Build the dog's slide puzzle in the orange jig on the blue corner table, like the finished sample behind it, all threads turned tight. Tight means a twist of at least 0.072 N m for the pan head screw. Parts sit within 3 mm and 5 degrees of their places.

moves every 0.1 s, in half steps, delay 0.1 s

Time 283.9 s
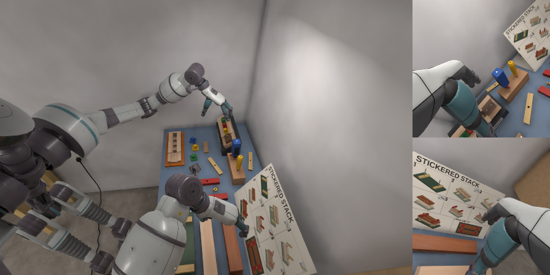C544 R512672316500600500597500475119t521486652i530630654m506630655e430647225 L509661457500600500403500526119t521513652i530370654m506370654e400675495

hold
L505494489498502498500
L513488471495502493500
L524476448491504487500
L535468425490506483500
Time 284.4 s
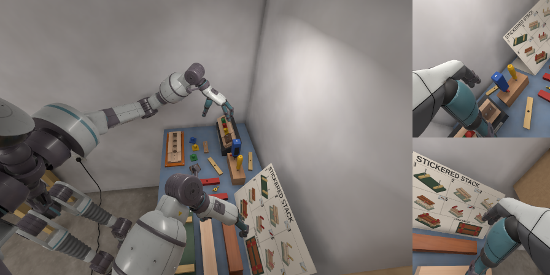C544 R512672316500600500597500475119t521486652i530630654m506630655e430647225 L512658451505600497404505527119t521514652i530370654m506370654e402675494

L538456412488508481500
L536452410486510480500
L532450409486510478500
L528448411486510478500
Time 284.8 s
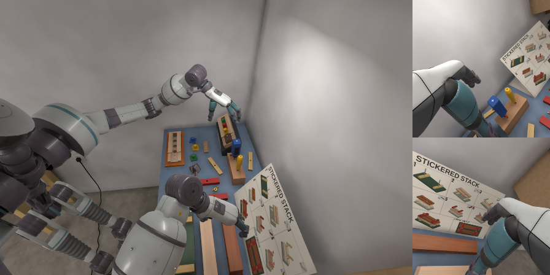C544 R512672315500600500597500475119t521486652i530630654m506630655e430647225 L520649433518598488408521532119t521514652i530370654m506370654e411674490

L524444410486510480500e548512467
L520440410486510480500e552510464
L516438409488510481500e553508462
L512436411488512481500
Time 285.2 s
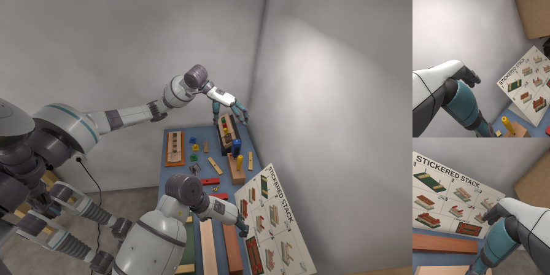C544 R512672316500600500597500475119t521486652i530630654m506630655e430647226 L525636414529593479414535536119t521514652i530370654m506370654e421675484

L508432414488512481500
L503432416490512483500
L499430415490510483500
L496430415490512483500
